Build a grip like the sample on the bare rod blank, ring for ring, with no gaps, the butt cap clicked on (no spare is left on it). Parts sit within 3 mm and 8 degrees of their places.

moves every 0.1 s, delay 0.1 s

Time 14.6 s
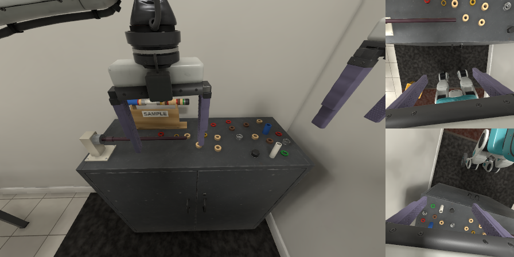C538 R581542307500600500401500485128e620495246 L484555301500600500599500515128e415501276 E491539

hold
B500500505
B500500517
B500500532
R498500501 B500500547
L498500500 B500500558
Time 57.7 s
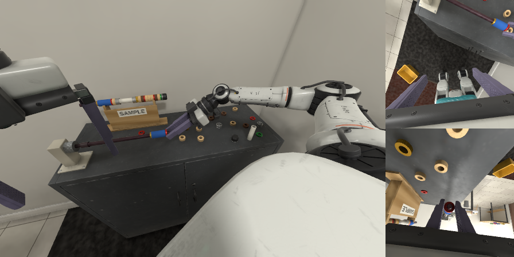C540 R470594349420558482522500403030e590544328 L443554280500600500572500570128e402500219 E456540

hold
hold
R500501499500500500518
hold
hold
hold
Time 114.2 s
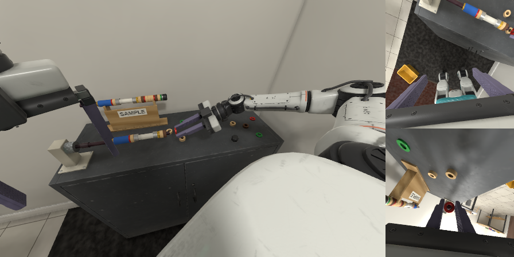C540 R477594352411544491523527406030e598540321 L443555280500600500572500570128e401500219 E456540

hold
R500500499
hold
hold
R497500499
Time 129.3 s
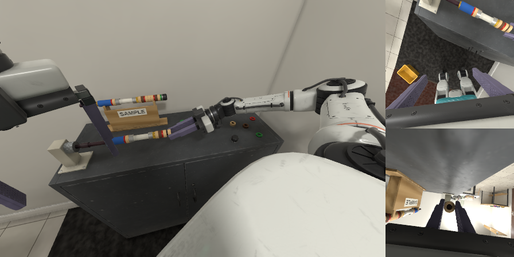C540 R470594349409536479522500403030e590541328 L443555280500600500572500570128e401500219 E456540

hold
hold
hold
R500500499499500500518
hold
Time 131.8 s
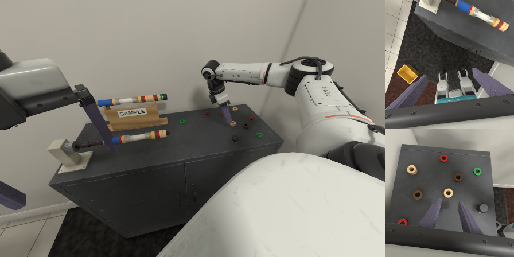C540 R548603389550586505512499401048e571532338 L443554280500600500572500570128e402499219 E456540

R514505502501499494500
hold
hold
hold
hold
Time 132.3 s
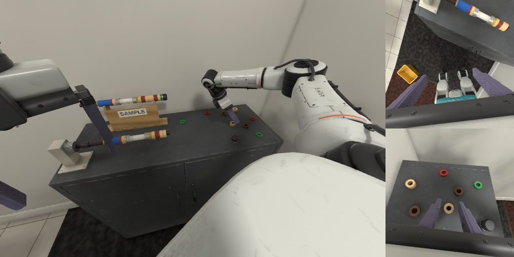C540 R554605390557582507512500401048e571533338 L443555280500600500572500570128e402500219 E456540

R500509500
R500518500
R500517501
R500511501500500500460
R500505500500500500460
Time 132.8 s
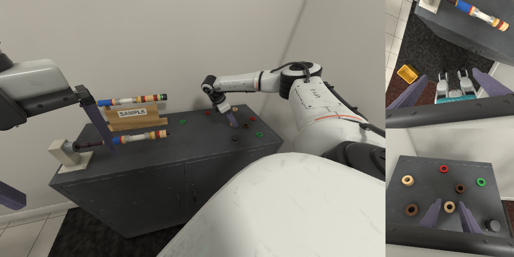C540 R554612390557582507512500401048e570535338 L443555280500600500572500570128e402500219 E456540

R500501499500500500460
hold
R500501500500500500460
R501500500500500500490
R501500500500500500490
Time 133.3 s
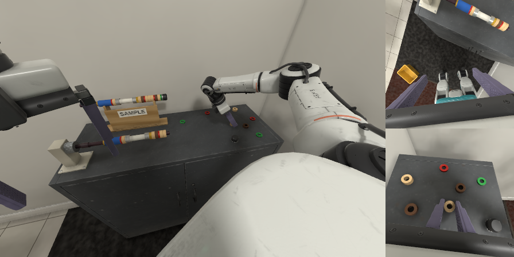C540 R554612390557582507512500401030e570535339 L443555280500600500572500570128e402500219 E456540

R500500500500500500490
hold
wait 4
R494488497499500507500
R485476492497499515500
R468473482495499525500
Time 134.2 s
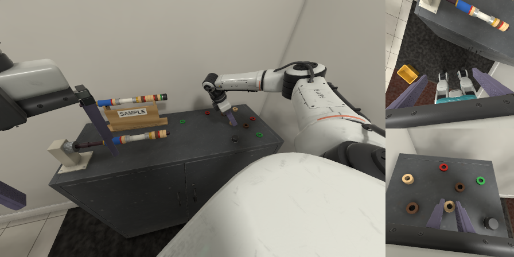C540 R551607388548588506513500401030e575534336 L443555280500600500572500570128e402500219 E456540

R452476472494499533500
R443481468493498537500
R439486466493498537500
R436490466493498536500
R435492466493498536500
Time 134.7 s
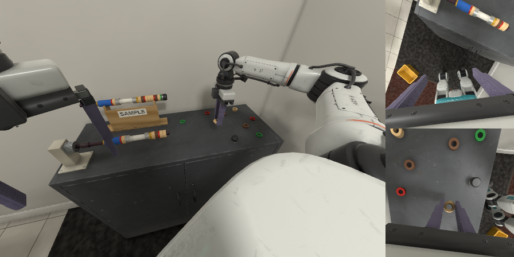C540 R520597371484599496517499402030e590536328 L443555280500600500572500570128e401500219 E456540

R436494467493498535500
R437496467493498534500
R436497468493498535500
R438498471494498533500
R452499480496500525500
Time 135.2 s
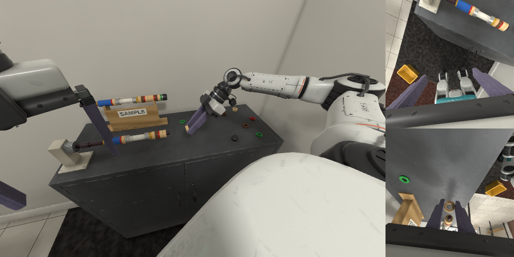C540 R485594354430569483523499403030e595539324 L443555280500600500572500570128e402500219 E456540

R467500488497500516500
R483501495498500508500
hold
hold
hold
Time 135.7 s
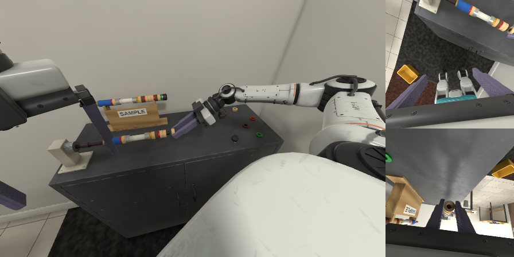C540 R477594351420557482522500403030e593539325 L443555280500600500572500570128e402500219 E456540

hold
R497501499
R493500498
R492500498
R492500498
R486500496
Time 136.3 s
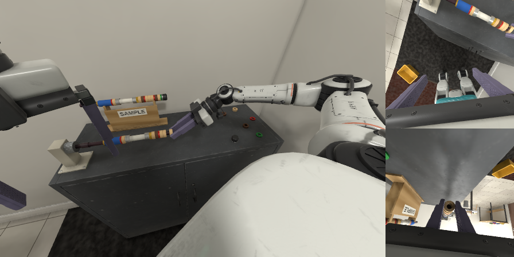C540 R474594350420557482522500403030e591539327 L443555280500600500572500570128e402500219 E456540

R480500495
R486501496
hold
hold
hold
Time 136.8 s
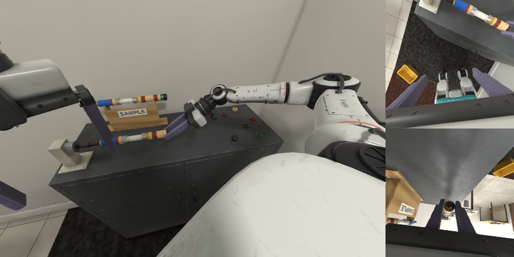C540 R468594349420557482522500403030e588539329 L443555280500600500572500570128e402500219 E456540

R500500499500500500518
hold
hold
R500500500
R501498502
R511491506502498497500
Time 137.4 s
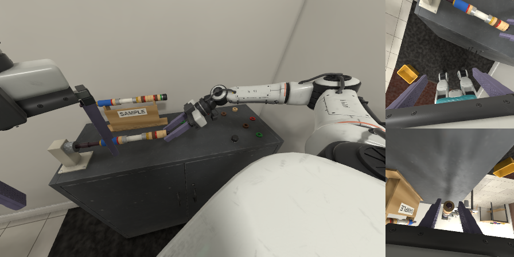C540 R468594349420557482522500403048e588539329 L443555280500600500572500570128e402500219 E456540

R522482512506496492500
R534482526513492482500
R542487541518489472500
R544497551521487468500
R542505556522486467500e465482519
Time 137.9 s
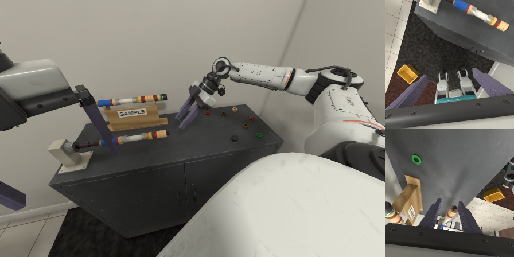C540 R487587365450586489541513410048e584535332 L443555280500600500572500570128e402500219 E456540

R540512559523486466500
R539515561523486466500
R537520562523487466500
R536523562523487467500
R535525561522487469500
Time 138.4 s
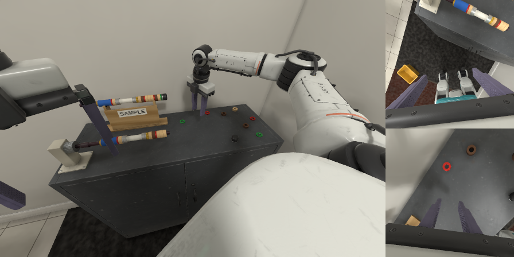C540 R508596398508597523571511430048e564529340 L443554280500600500572500570128e402499219 E456540

R533524558520488471500e471503507
R527519545515491479500e480506505
R518512530509494488500e489507503
R510506515504497494500
R503502505502499498500
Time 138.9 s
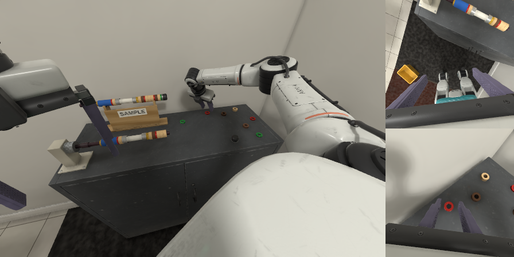C540 R520605419533582546582499442048e555532342 L443555280500600500572500570128e402500219 E456540

hold
hold
R500509501
R500517501
R500517501
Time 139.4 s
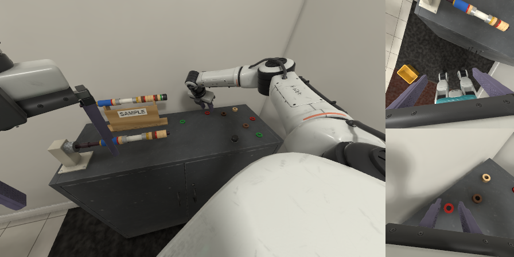C540 R520609419533582547582500442048e554534342 L443555280500600500572500570128e402500219 E456540

R500511500500500500460
R500505499500500500460
R500501500500500500460
hold
R501501500500500500464
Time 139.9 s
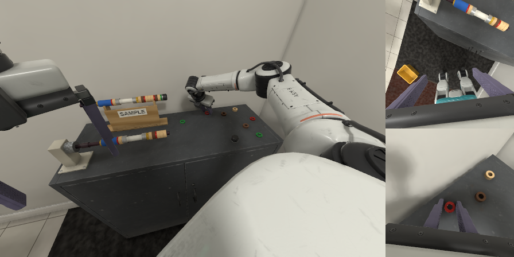C540 R520612419533582547582500442030e554535342 L443555280500600500572500570128e402500219 E456540

hold
hold
hold
R498489493496502505500
R494478485492505512500
R486474470486509520500
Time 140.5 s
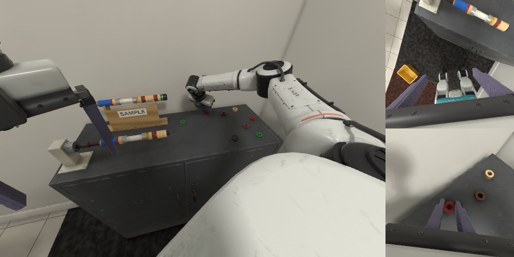C540 R520609417529585543580503441030e558533341 L443555280500600500572500570128e402500219 E456540

R478476455481511527500
R473480446479513530500
R471486442479513531500
R468490440479513530500
R467492439478513530500
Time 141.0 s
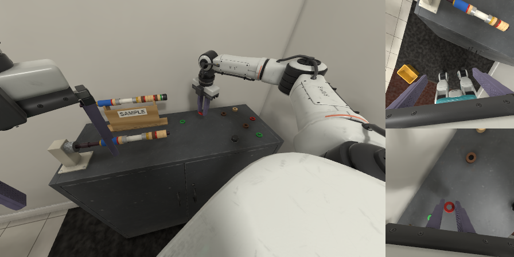C540 R506598391485598509559516421030e576534336 L443555280500600500572500570128e402500219 E456540

R465494439478512531500
R463496441479512531500
R460497444479513530500
R459497449479512529500
R465498464484509523500
